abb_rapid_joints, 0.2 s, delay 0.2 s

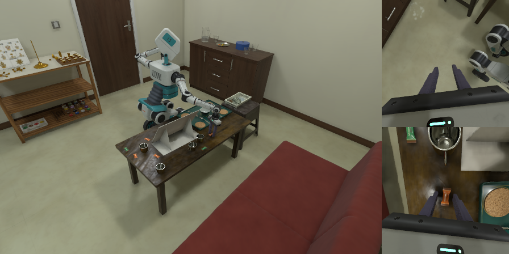R joints 99 124 -105 59 83 -86 127, -29 -777 15, -14 3 -99, 18 98 0, 48. L joints 108 90 -82 129 108 -95 -3, 335 329 218, 18 -19 -97, -71 -71 0, 45. Torso joints 25. Base. Camera -1257 -1789 1245, 56 58 -59, 73 -68 2
T_ROB_R: MoveAbsJ [99.2,124.0,-105.4,59.2,82.9,-85.6,127.1], vmax, fine, tool0;
T_ROB_R: g_MoveTo 48.0;
T_ROB_L: MoveAbsJ [108.1,90.0,-81.6,129.2,108.3,-95.1,-2.5], vmax, fine, tool0;
T_ROB_L: g_MoveTo 44.7;
Set_torso [25.3];
Set_base [0.0,0.0,0.0];

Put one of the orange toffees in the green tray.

T_ROB_R: g_MoveTo 8.0;
Set_base [0.1,0.0,0.0];
